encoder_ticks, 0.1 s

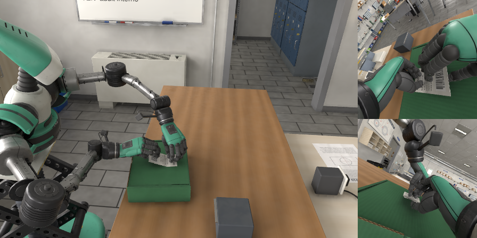R joints 86 56 -100 136 161 74 -73, 523 -81 910, 70 20 -69, 71 -3 71, 25, tips 15 27 125, 21 67 125, 4 68 125, -12 68 121, -27 70 109. L joints 106 17 -97 75 99 -48 -8, 593 -84 890, 1 -1 -100, -45 89 -1, 12, tips 15 -33 124, 21 -59 126, 4 -60 125, -12 -61 121, -28 -63 109. Torso joints 178. Base. Camera 561 -1020 1597, 6 87 -49, 100 -6 1
3028,2685,907,3597,3884,2890,1222,25,15,27,125,21,67,125,4,68,125,-12,68,121,-27,70,109,3253,2241,949,2901,3177,1499,1962,12,15,-33,124,21,-59,126,4,-60,125,-12,-61,121,-28,-63,109,178,0,0,2048

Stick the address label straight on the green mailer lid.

3026,2688,906,3605,3881,2895,1221,26,15,27,124,21,67,126,4,68,125,-12,68,121,-27,70,109,3250,2240,946,2901,3174,1502,1962,12,14,-33,124,21,-61,125,4,-61,125,-12,-61,121,-28,-63,109,178,0,0,2048
